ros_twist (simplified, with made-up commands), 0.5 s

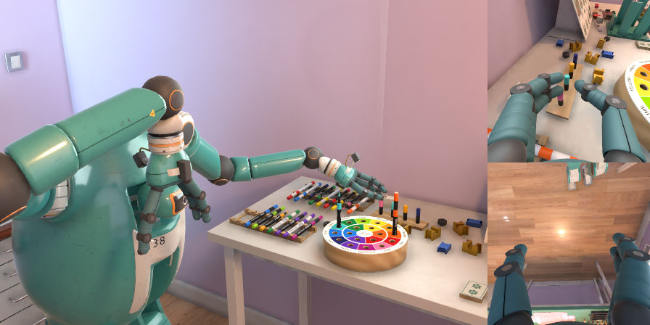R 302 -189 334, 0 0 -100, 18 98 0, 126, tips 0 -75 146, 12 74 147, -12 74 147. L 461 676 82, 91 4 -42, 4 -100 0, 16, tips 0 17 146, 12 -16 146, -12 -16 146. Base. Camera 829 -924 764, -44 84 -33, 89 45 -5

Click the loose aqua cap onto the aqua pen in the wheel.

right_twist: {linear: {x: 0.000, y: 0.000, z: 0.000}, angular: {x: 0.00, y: 0.00, z: 0.00}}
right_gripper: {position: 0.126}
right_thumb: {thumb_x: 0.000, thumb_y: 0.000, thumb_z: 0.000}
right_index: {index_x: 0.000, index_y: 0.000, index_z: 0.000}
right_middle: {middle_x: 0.000, middle_y: 0.000, middle_z: 0.000}
left_twist: {linear: {x: 0.054, y: 0.009, z: -0.060}, angular: {x: 0.00, y: 0.00, z: 0.00}}
left_gripper: {position: 0.017}
left_thumb: {thumb_x: 0.000, thumb_y: 0.000, thumb_z: 0.000}
left_index: {index_x: 0.000, index_y: 0.000, index_z: 0.000}
left_middle: {middle_x: 0.000, middle_y: -0.002, middle_z: 0.002}
cmd_vel: {linear: {x: 0.000, y: 0.000}, angular: {z: 0.000}}
